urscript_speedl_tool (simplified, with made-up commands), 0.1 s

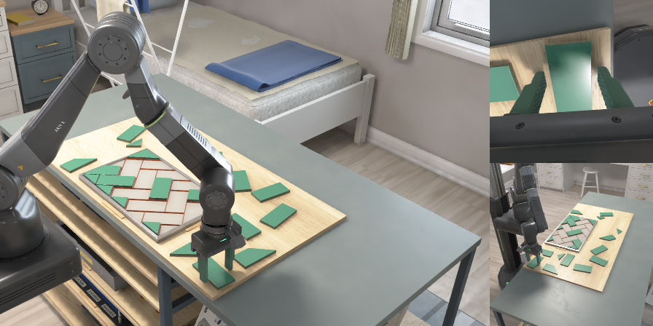R -37 937 1051, 0 100 0, -78 0 -63, 62. Base. Camera 970, 2 52 85, 100 -3 0

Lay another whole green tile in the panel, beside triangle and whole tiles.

speedl(in_tool([0.001, -0.008, 0.008, 0.00, 0.00, 0.00]), a=5)
rq_move(112)
set_base([0.000, 0.000, 0.00])
